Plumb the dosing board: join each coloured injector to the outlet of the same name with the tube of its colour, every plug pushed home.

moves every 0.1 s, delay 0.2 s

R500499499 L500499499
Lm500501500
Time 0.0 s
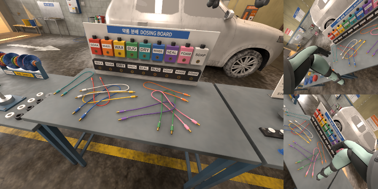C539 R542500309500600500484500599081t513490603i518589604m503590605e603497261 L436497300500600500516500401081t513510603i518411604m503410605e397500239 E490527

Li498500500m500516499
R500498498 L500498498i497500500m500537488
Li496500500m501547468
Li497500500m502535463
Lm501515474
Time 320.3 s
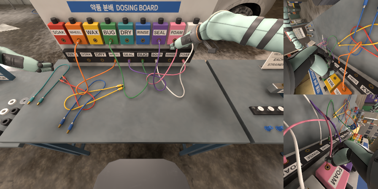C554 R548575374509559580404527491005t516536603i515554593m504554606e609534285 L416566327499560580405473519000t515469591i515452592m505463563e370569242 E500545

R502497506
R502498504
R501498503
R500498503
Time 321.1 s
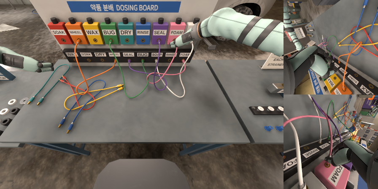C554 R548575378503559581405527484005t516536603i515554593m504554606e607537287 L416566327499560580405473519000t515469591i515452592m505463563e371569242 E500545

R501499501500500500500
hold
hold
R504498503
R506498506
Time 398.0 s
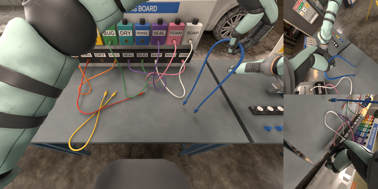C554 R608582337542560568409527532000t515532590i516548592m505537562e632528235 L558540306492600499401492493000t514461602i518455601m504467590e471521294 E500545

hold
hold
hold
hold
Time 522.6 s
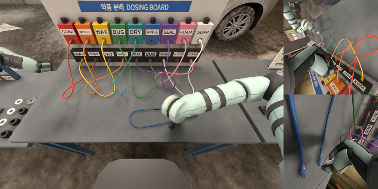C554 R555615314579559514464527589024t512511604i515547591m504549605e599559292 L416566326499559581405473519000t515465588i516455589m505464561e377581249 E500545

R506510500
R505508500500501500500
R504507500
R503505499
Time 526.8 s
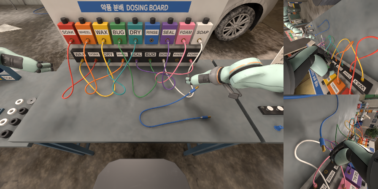C554 R564594335518566573403526501000t507553592i515550592m502552606e629535258 L416566327499559581405473519000t514469591i515453591m505463562e376581249 E500545

hold
hold
hold
hold
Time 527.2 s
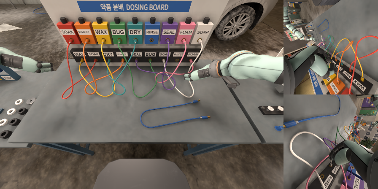C554 R564596342506567574404525486000t508554592i515550592m502551606e627536261 L416566326499559580405473519000t514469591i515453591m505463562e376581249 E500545

hold
R500500495t507504497i500499499m501490493
R499500489500502500500t504463514i501497499m503482470
R498501483500509500500t504443511i501499500m503486457
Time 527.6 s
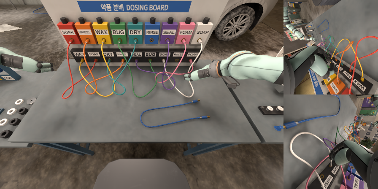C554 R564596342507567574404526486000t508554592i515550592m502551605e627536262 L416566326499559581405473519000t514469591i515453591m505463562e376581249 E500545

R498502481501516499500t504449506m503487460
R497502481502520499500t503467497
R497502484502523500500t501492492
R497502494502523500500t500501493i499499500
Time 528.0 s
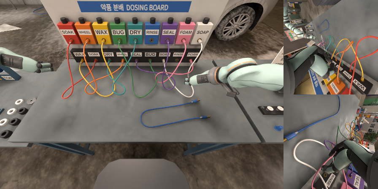C554 R563597335520566573404527502024t512506603i516549592m505537565e628535259 L416566326499559581405473519000t514469591i515453591m505463562e376581249 E500545

R498504503502523500500t500504494
R498506505501523500500t500505495
R498506502502523500500t501505496
R498508497502523499500t501505497
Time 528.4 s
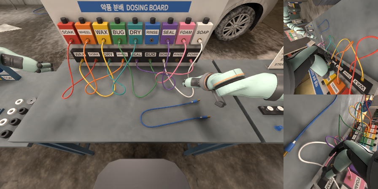C554 R563598333541564565409527532025t512505595i516548592m505537563e627540264 L416566327499559581405473519000t514469591i515453591m505463562e376581249 E500545

R498510492501523499500t501505499
R500512488501523498500
R502514485501523498500t500505500e479514523
R504515481501523498500t500505500
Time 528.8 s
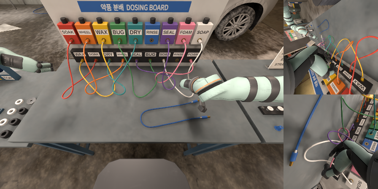C554 R563603331564562546428526564018t513512591i515548592m505537563e620547275 L416566326499559581405473519000t514469591i515453591m505463562e376581249 E500545

R506515479501521498500t501505500
R507514484501513499500t501506500
R506512491500505500500t501506500
R505508494500502500500t501506500
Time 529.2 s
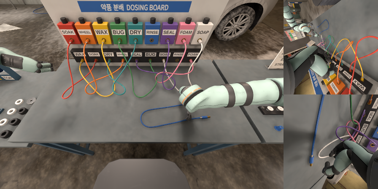C554 R565610323576560525452527584012t514518591i515548592m505537563e613553283 L416566326499559581405473519000t514469591i515453591m505463562e377581249 E500545

R504505494t501506499
R503502496t500505499
Rt500505500
Rt500504500
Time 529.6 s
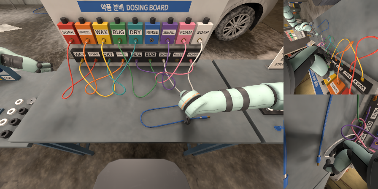C554 R567614321577560522455527585006t515524591i515548592m505537563e613557282 L416566326499559581405473519000t514469591i515453591m505463562e376581249 E500545

Rt500504500
Rt500493507i501496498m500494503
Rt499488510m500498507
Rt499488509m499503511
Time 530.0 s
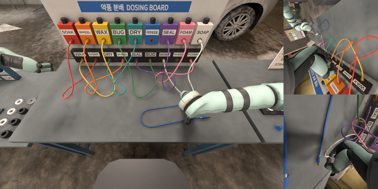C554 R567614320577559522455527585000t515530591i515548592m505537563e613557282 L416566326499559581405473519000t514469591i515453591m505463562e377581249 E500545

Rt499491506m499505512
Rt499494504m499503510
Rt499495503m500501508
Rt499496502m500501507
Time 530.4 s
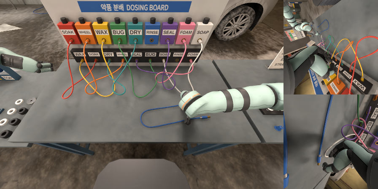C554 R567614320577559522455527585012t514516602i516544590m504537576e613557282 L416566326499559581405473519000t514469591i515453591m505463562e377581249 E500545

Rm500501507
Rm500502507
Rm500502507
Rm500502507
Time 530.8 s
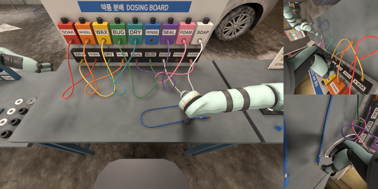C554 R567614320577559522455527585017t512511604i516544590m504538584e613557282 L416566326499559581405473519000t514469591i515453591m505463562e377581249 E500545

Rm500503507
Rm500503506
R500499499m500504506
R501502499m499504506
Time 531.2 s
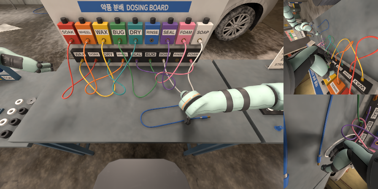C554 R567614320577559522455527585019t512511605i517544590m504541594e613557282 L416566326499559581405473519000t514469591i515453591m505463562e377581249 E500545

R503505500500500499500m499504506
R504507501501501498500m499504505
R505509501501501497500m500503504
R505511501501501497500m500502502
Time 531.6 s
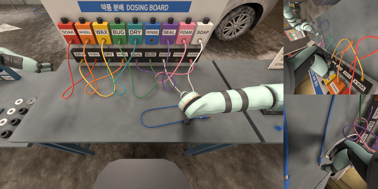C554 R568616321578559522455527585022t512511605i516544590m503546602e613557282 L416566326499559581405473519000t514469591i515453591m505463562e377581249 E500545

R505510500501501498500
R505509500
R504507500500500499500
R503504500
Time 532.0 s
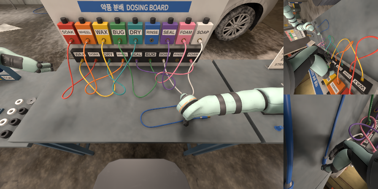C554 R570620321580556522458528586023t512511605i516544590m503549605e613561282 L416566326499559581405473519000t514469591i515453591m505463562e377581249 E500545

R502502500
R501501499
hold
hold
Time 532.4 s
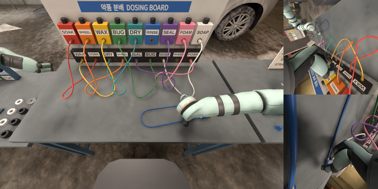C554 R571623322581555522458528586023t512511605i516544590m503549605e613562282 L416566326499559581405473519000t514469591i515453591m505463562e377581249 E500545

hold
R501499499
hold
Rt501518500
Rt502529496
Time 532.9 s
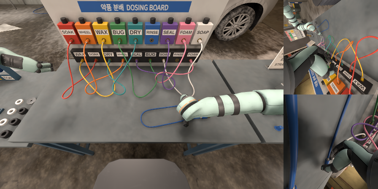C554 R571623322581555522458528586023t512511605i516544590m503549605e613562282 L416566326499559581405473519000t514469591i515453591m505463562e377581249 E500545

Rt503530494
Rt504531489
Rt505533484
Rt504532484i500496499m501497499
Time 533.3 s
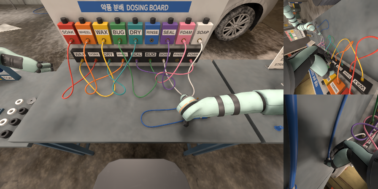C554 R571623322581555522458528586007t513527604i516545590m503550605e613562282 L416566326499559581405473519000t514469591i515453591m505463562e377581249 E500545

Rt504530484i501494497m501494498
Rt504528485i501492497m501491497
Rm501488496
hold
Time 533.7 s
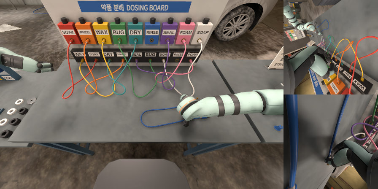C554 R571623322581555522458528586006t513532604i516550592m503552606e613562282 L416566327499559581405473519000t514469591i515453591m505463562e377581250 E500545

hold
R499488499500499500500
R498474500500496500500
R495459511500491501500e507470497
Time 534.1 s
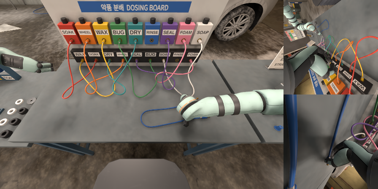C554 R571623322581555522458528586006t514532604i515550593m504551607e613562282 L416566327499559581405473519000t514469591i515453591m505463562e377581249 E500545

R492450520500486501500e508464495
R489447521501484500500e506465494
R485449518501485500500
R478454513500485501500
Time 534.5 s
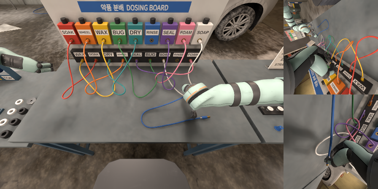C554 R568604328576555534444528578006t515533604i515550593m504551607e616551280 L416566326499559581405473519000t514469591i515453591m505463562e377581249 E500545

R473462508500484501500
R469471503500484500500
R467478501500484500500
R464481511500485501500
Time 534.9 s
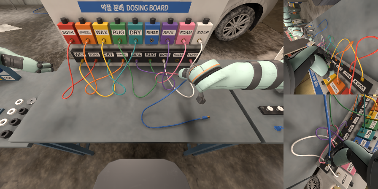C554 R558588334567556549429527565006t515533604i515550593m504551607e615540280 L416566327499559581405473519000t514469591i515453591m505463562e377582249 E500545

R463482522500485501500
R462483527500484501500
R462483528500484501500
R462483529500484501500
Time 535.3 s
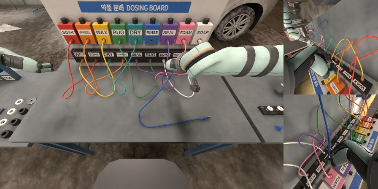C554 R540578341551556565414528544006t515533604i515551593m504551607e609538285 L416566327499559581405473519000t514469591i515453591m505463562e377582249 E500545

R463484531501484501500
R467490534501484501500
R474497537500484501500
R486505537500487501500
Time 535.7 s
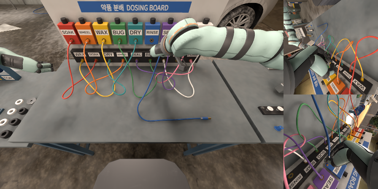C554 R524572353536557574407527525006t515533604i515551593m504551607e599538292 L416566326499559581405473519000t514469591i515453591m505463562e377581249 E500545

R497511533500491501500
R503509525501495500500
R503504516501498500500
R502501507
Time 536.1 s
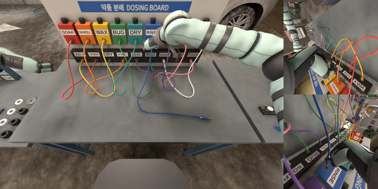C554 R516574371520558579404527505006t515533604i515551593m504551607e591543297 L416566326499559581405473519000t514469591i515453591m505463562e377581249 E500545

hold
hold
R502499499
hold
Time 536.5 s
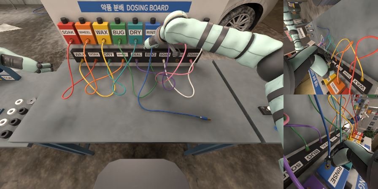C554 R517575374520557580404527505006t515533604i515551593m504551607e590544298 L416566326499559581405473519000t514469591i515453591m505463562e377581249 E500545

hold
R501499499
hold
hold
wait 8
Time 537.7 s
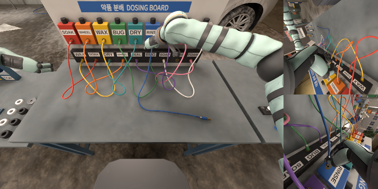C554 R517575374520557580404527505006t516533604i515551593m504551607e590544298 L416566326499559581405473519000t514469591i515453591m505463562e377582249 E500545

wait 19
R502497500498496500500
R502496502497492500500
R503495503497491501500
R503496503497492501500
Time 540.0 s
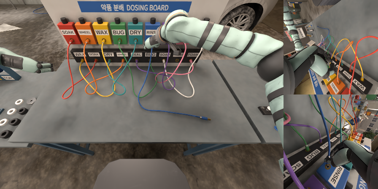C554 R517575375517559579404527500005t516533604i515551593m504551607e590544298 L416566326499559581405473519000t514469591i515453591m505463562e377582249 E500545

R502497503498495500500
R501498503
R501498503
R501498503
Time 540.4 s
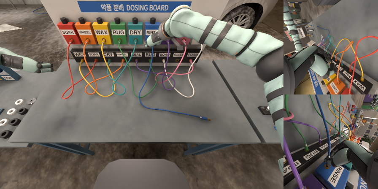C554 R517574377509562578404526490005t516533604i515551593m504551607e589544298 L416566326499559581405473519000t514469591i515453591m505463562e377581249 E500545

R501498503
R501498503
hold
hold
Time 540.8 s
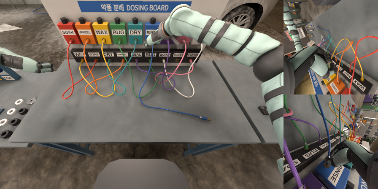C554 R517574379509562578404526490005t516533604i515551593m504551607e588545298 L416566326499559581405473519000t514469591i515453591m505463562e377582249 E500545

hold
hold
hold
R502499502
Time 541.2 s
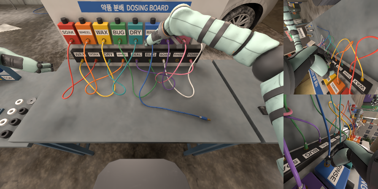C554 R517574379509561578404526490005t516533604i515551593m504551607e588545299 L416566326499559581405473519000t514469591i515453591m505463562e377582249 E500545

R502500505
R502500507
R503501509
R504501509
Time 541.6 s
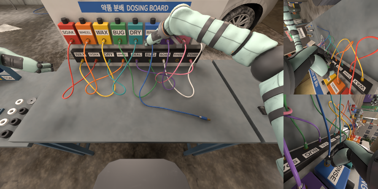C554 R517574380508561578404526490005t517533604i515551593m504551606e587545299 L416566327499559581405473519000t514469591i515453591m505463562e377582250 E500545

R505501509
R505502511t498527485i501492497
R506503513t496527485
Rt494528485
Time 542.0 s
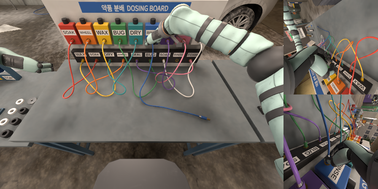C553 R518574383508562578404526489005t519533604i515551592m504550606e586546301 L416566327499559581405473519000t514469591i515453591m505463562e377582251 E500545

Rt492527484
hold
Ri501493499
Re497497501
R504502505
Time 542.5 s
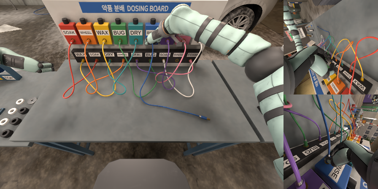C553 R518574384508561579404526489005t518534603i515552592m504551607e585547301 L416566327499559581405474519000t514469591i515453591m505463562e377582251 E500545

R504501501
R503501499
R502500497
hold
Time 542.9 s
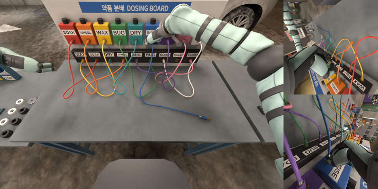C554 R518574384508561579404526489005t517535603i515553592m504552607e586545301 L416566327499559581405473519000t514469591i515453591m505463562e377582251 E500545

Rt500525486
Ri501492498
Rm501487494
Rt497508495i500499500m500499500
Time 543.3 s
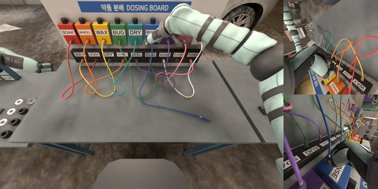C554 R518574382508561578404526490005t515536603i515554593m503553608e586545299 L416566327499559581405473519000t514469591i515453591m505463562e377582249 E500545

Rt496480501m500499500
Rt498478500m500499500
Rt502479500i500500499
Rt502489499i500501500
Rt500496500i500501500
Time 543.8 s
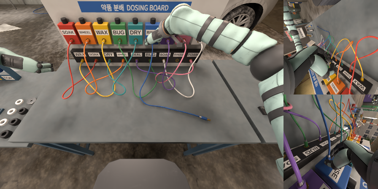C554 R518574382508561578404526490018t513523603i515553594m503554608e586545299 L416566326499559581405473519000t514469591i515453591m505463562e377582249 E500545

Rt499500501i500500501
Rt500502501
Ri500499500
hold
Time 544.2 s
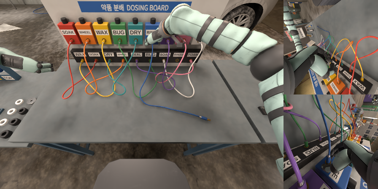C554 R518574382509561578404526490029t514513603i515554594m503554608e586545299 L416566326499559581405473519000t514469591i515453591m505463562e377581249 E500545

hold
Re497507502
Re496518502
Re495524502
Re492527502
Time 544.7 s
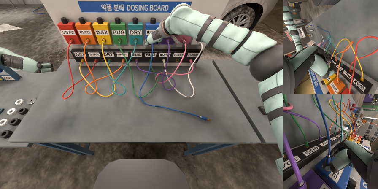C554 R518574382509561578404526490027t514515604i515554594m503554608e586545299 L416566326499559581405473519000t514469591i515453591m505463562e377581249 E500545

Re489529502
Re488526501
hold
hold
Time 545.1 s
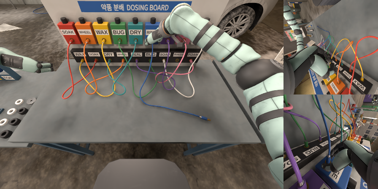C554 R518574382508562578404526490027t514515604i515554594m503554608e584557300 L416566326499559581405473519000t514469591i515453591m505463562e377581249 E500545

R502487492500504500500t500496500i500497498m501494496
R501476483500508500500t499489497m502480473
R500472470500515500500t498488495m502483455e508486499
R499475458500521500500t499492494e508485499
